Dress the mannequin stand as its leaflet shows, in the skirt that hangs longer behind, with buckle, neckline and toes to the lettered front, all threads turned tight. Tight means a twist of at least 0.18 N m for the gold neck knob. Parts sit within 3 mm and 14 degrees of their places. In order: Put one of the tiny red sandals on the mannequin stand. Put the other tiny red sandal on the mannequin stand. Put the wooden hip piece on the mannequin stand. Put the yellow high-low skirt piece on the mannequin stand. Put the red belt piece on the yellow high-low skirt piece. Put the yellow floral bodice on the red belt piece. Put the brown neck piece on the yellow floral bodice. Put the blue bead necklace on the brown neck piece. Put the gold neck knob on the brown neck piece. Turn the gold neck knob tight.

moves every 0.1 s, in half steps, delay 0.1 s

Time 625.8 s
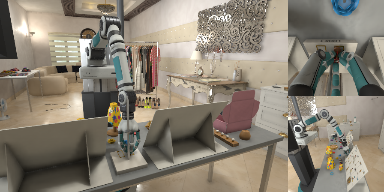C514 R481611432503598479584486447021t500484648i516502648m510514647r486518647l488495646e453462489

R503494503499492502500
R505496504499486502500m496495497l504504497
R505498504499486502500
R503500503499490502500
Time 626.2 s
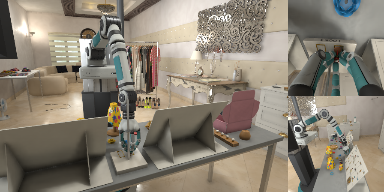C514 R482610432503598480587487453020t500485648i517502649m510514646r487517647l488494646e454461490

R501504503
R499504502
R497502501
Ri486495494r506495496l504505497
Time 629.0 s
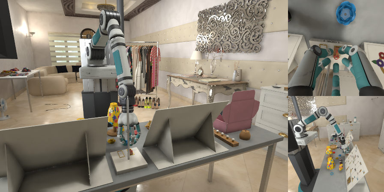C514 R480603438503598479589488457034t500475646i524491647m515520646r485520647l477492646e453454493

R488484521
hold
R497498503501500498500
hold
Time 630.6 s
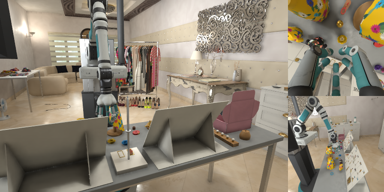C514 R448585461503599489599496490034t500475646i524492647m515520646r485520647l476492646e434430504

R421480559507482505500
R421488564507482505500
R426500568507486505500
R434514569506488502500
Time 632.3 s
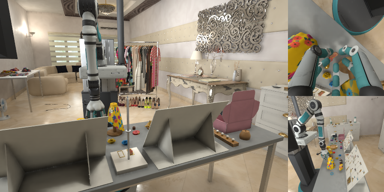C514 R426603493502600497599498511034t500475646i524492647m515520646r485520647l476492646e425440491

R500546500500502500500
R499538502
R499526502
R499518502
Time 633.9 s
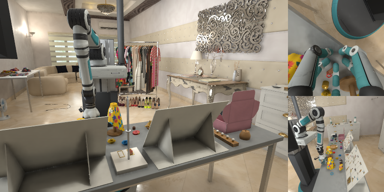C514 R415618499502600497600498509034t500475646i524492647m515520646r485521648l476492646e414455481

hold
hold
hold
hold
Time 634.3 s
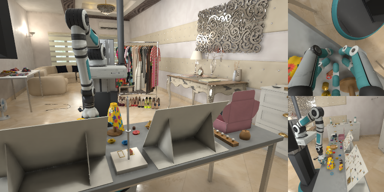C514 R414618500502600497600498509034t500475646i524492647m515520646r485520647l476492646e413455481

R500498500500504500500
R500496500500510500500
R501492498500518500500
R503488497500524500500
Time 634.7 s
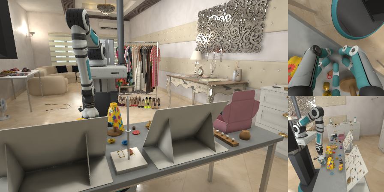C514 R414617500502600497600499505034t500475646i524492647m515520646r485520647l476492646e413455481

R504486495500530500500
R504484495501532498500
R504484495501534498500
R504484495500534500500
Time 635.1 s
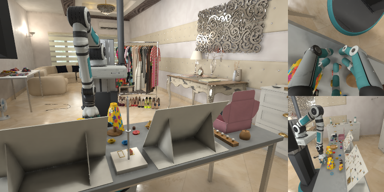C514 R415614499501600497599498484034t500475646i524492647m515520646r485520647l476492646e415452483

R506486496500534500500
R507486494500534500500
R508486490500536500500
R511486487500534500500
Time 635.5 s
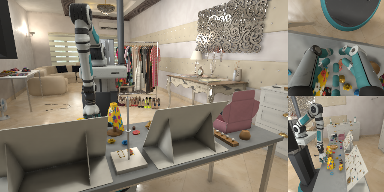C514 R417611497501600497591498459034t500475646i524492647m515520646r485520647l476492646e417448485

R517488483501532498500
R521492478503532499500
R523494475503530499500
R524494471503526499500
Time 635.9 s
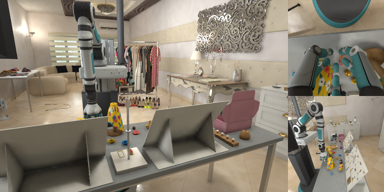C514 R420609493500600498578499437034t500475646i524492647m515520646r485520647l476492646e421445487

R524496473503524499500
R522496476502522501500
R515498484502516501500
R508498490500510500500
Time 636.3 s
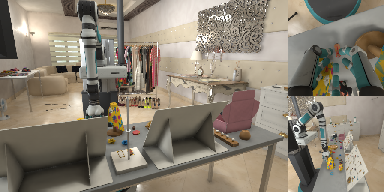C514 R426608487500600500564500423034t500475646i524492647m515520646r485520647l476492646e426444489

hold
R500498500500502500500
hold
hold
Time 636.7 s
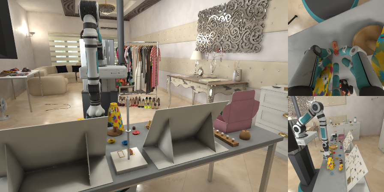C514 R427608486500600500560500420034t500475646i524492647m515520646r485520647l476492646e427444489

R499514502499498497500
R499528504
R499532504500498500500
R499530504
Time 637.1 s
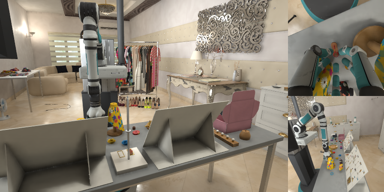C514 R427612486501600500561500421034t500475646i524492647m515520646r485520647l476492646e427447487

R499524502
R499516502
hold
R498502499
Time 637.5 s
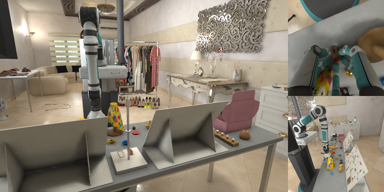C514 R427617486500600500561500421033t500476646i524492647m515520646r485520647l476492646e428452484

Rt500498501
hold
Rt500499501i498501500m499499500r501498500l501500500
Rt500503501i495502500m497497500r503496500l504501500
Rm497497500r503496500
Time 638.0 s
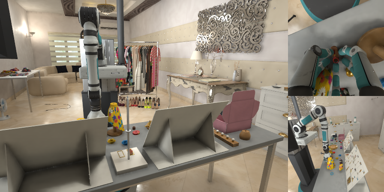C514 R427617486500600501561501421032t500477646i523493647m514519646r486519647l477492646e428452484

Rt500503501i495502500m497496500r503496500l504501500
Rt500504501i495501500m497496500r501499500l504502500
Rt500504500i495501500m497496500l504502500
Rt500499500i494502500m497496500l505502500
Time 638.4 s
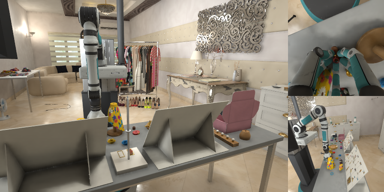C514 R427617486500600501561501421023t500481647i517494647m511515647r488517648l482494647e428452484

Ri499500499m500499500r500499499l505501500
Rl505501500
Ri497500499m499499499r501498499l501500500
Rt500502499i492502497m495495497r504494497l504502497
Rt500506498i487503495m493491495r507491495l509503494
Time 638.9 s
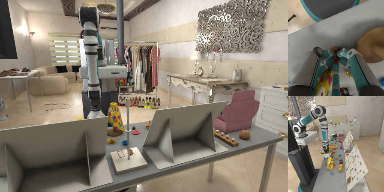C514 R427617486500600500561500421023t500481646i516495647m511514647r487517647l485495647e428452484

Ri488503494
Rt500505498i489501494
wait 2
R497486501
R497468501
R495444502498504499500i489500495m494494496l508504495
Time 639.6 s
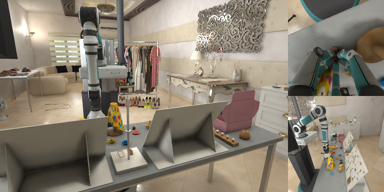C514 R427616486500600500561500421020t500481646i515497647m510512646r488516647l486495646e427451484

R490424505498508499500i489499495r506493496
R479410509494516498500
R474404505493524497500t500506497
R492410482492522499500
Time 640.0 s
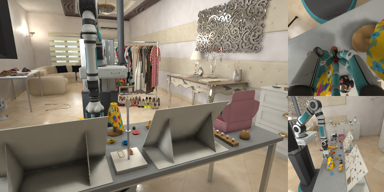C514 R425601487501600498556498417020t500481646i515497647m510512646r489516647l486495646e424436494

R519422456493516497500
R544442436494508498500
R560462424495504496500
R565476420495500496500i489498495m493495496
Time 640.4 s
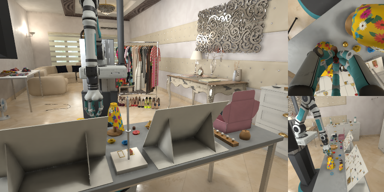C514 R429584478502600492545492411020t500481646i515497647m510512646r489516647l486495646e422423509

R565484420494496498500
R567500421494492498500
R568516425494488498500
R567536432493482497500
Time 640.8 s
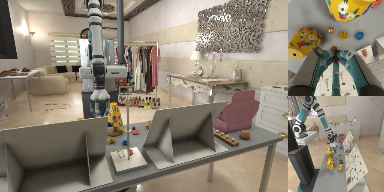C514 R444581460503599488547488412020t500481646i515497647m510512646r489516647l486495646e429425507

R564550439493478497500i489497495r505493496
R560562444494474500500
R557568447493472502500
R551566451494474500500
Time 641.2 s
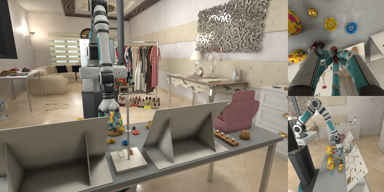C514 R458591446506599485560485422020t500481646i515496647m510512646r488516646l486495646e438438497

R547560452494478500500
R536546452496486500500
R526534454498494499500
R518522460
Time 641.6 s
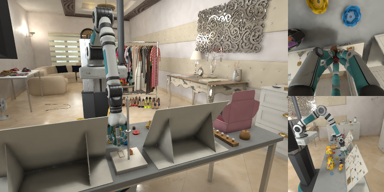C514 R469605435507598483572483433020t500481646i515496647m510512646r488516646l486495646e444453489

R509516471
R504506484
hold
hold
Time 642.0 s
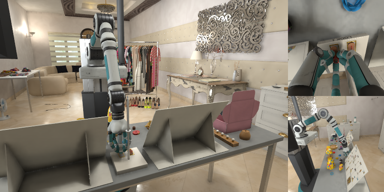C514 R472609428508598483572483433020t500481646i515496647m510512646r488516646l486495646e445460486

hold
R499502502498504499500m493496496r505494497
R500506500499506497500t500505498i491497496m493497497r504495498l507504496
R499506502501504498500m494498497r503496498l506504496
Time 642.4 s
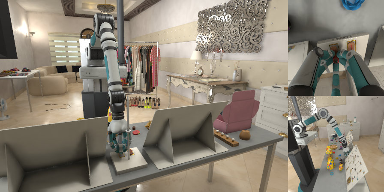C514 R472609428508598482572482433020t500481646i515496647m510512646r488516647l486495646e446460486

R497504501500502500500t500504498i492498497l505504497
R499504502i493498497m495498498r503496498
R499506502l505503497
R497506501t500503499
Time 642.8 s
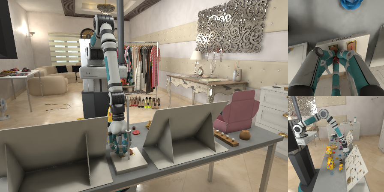C514 R472610428508598482570482431021t500482645i515497647m509513647r488517647l485496646e446461486

R497506501l505502497
hold
Rt500501500i494497498l506501497
hold
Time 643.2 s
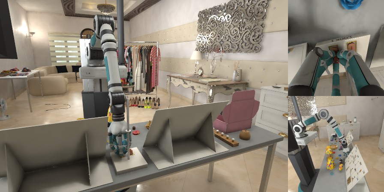C514 R472611428508598483570482431021t500483645i515497647m509514647r487517648l485496646e446461486

hold
R499500502
R499496502
R497496503
R496498505
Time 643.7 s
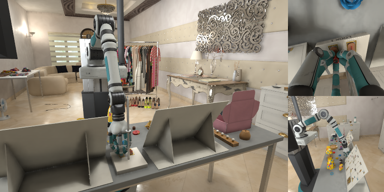C514 R472611428508598483570482431021t500482645i515496647m509513647r488517648l485496646e446461486

Rl505503497
R498502506r504496497
R498504506
R497506503
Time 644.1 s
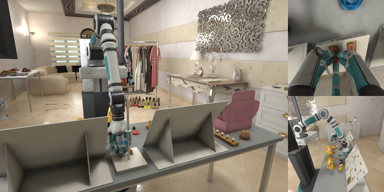C514 R472610428508598482570482431021t500482646i515496647m509513647r488517647l485496646e446461486

R497506503
hold
hold
R499500504
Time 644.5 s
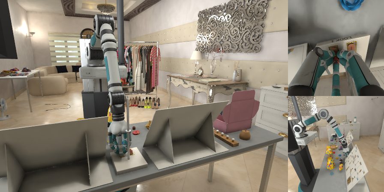C514 R472611428508598482570482431021t500482645i515497647m509514647r487518647l485496646e446461486

R499496504
R497496503
R497498503
R497500503
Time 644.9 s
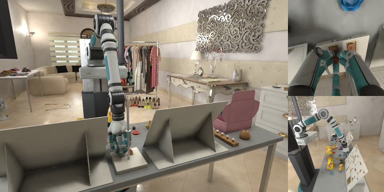C514 R472610428508598482570482431021t500482645i515496647m509514647r488517647l485496646e446460486

R497502503
hold
hold
Rt500501500i497499499m498498499r502497499l502501499
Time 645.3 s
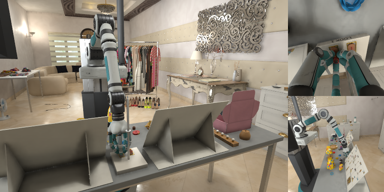C514 R472610428508598482570482431021t500482645i515497647m509514647r488517647l485496646e446460486

Rt500500501i499500500m500499500r500499500l501500500
Rt500499500i501500500m500501500r500501500l499500500
Ri501499500m500501500
R499500502t500498500i502499500m500501499r500500499l499500499
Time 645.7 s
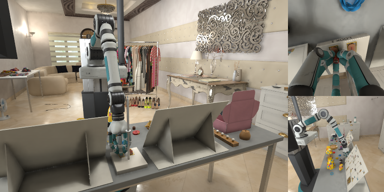C514 R472611428508598482570482431023t500482646i515497648m510514648r487519648l484496647e446461486

Rt500497500m501501499r499500499l499499500
Rt500493501i505498500m503504499r497503499l495498500
Rt500491501i507497499m505505499l493497500
Rt500491502i506497499m504504500
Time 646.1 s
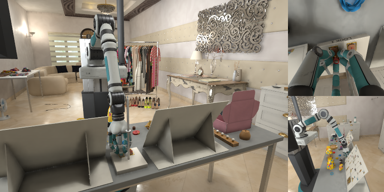C514 R472611428508598482570482431027t500480645i518496648m511516647r485520647l482495646e446461486

Rr500500499
R497490503t500495502r501498500
R495472507
R493456519t500500501
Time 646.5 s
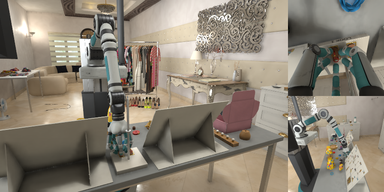C514 R472610429508598483570482431037t500472647i523493647m514520646r484521646l477493646e446460486

R491454539t500504500r501499500
R491462546t500505499
R492474538
R493486523
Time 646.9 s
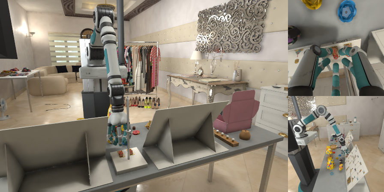C514 R470601435508598482570482431034t500474647i524493647m514520647r485520647l477493646e445450491

hold
hold
hold
hold
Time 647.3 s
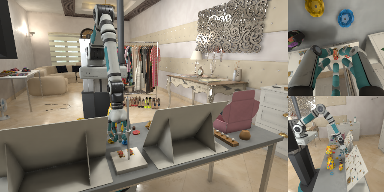C514 R470600438508598482570482431033t500475646i524493647m514520647r485520647l477493646e444448492

R497490503498494499500t500496500i504498500m502503500r498503500l496498500
R497480503496486500500t500493500i507497500m504506500r496506500l493497500
R497470503493478502500t500490500i510496500m506508500r494509500l490496500
R497464503492472503500t500489500i511496500m507509500r493510500l489496500
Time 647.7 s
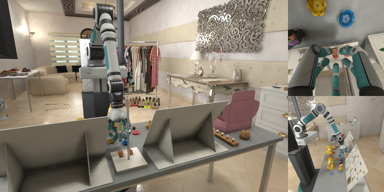C514 R470598438509598481574481435040t500472646i527491646m516522646r484522647l473491646e444446493

R495458502490468505500t500489500i511497500m507510500r493510500l489497500
R494458504488464504500t500491500i509497500m506508500r494508500l491497500
R494456504488464504500i506498500
R495456502489466506500m502503500
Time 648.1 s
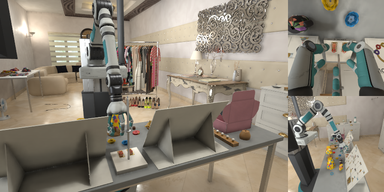C514 R469590439511596476587479456067t500458646i539487647m524533647r476533647l461487646e442439497

R497456503489466506500
R499458504487466506500
R499456502487466506500
R503456503487466506500
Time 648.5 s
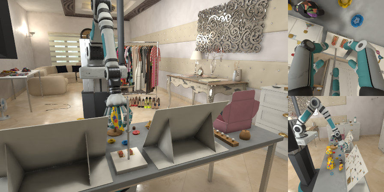C514 R469580439514595470597481483073t500456646i542486647m526536647r474536647l458486646e439432503

R507456503487468506500
R509456504486468508500
R512454502486466508500
R516454502486466508500
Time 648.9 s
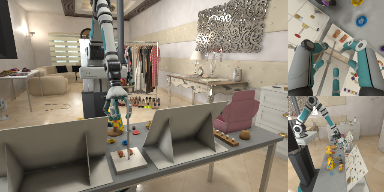C514 R471571439517592465599486509073t500456646i542486647m526536647r474536647l458486646e437426509

R522454504488468508500
R526454504486468508500
R530452501486466508500
R532452502486466508500
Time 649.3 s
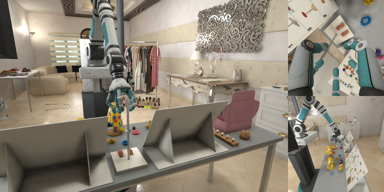C514 R476561439520589460594494535073t500456646i542486647m526536647r474536647l458486646e436421516

R533452502484468507500
R533452502484468507500
R533452504484468507500
R533452504484468507500
